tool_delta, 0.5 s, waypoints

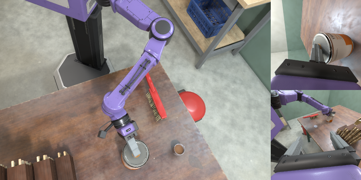R -446 568 472, 88 44 -20, -12 -21 -97, 94. L 87 785 112, 46 48 -75, -26 88 40, 0. Camera 917, 10 90 43, 99 -11 0

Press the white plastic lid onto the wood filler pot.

R501502502500500500500 L495485420488505490540
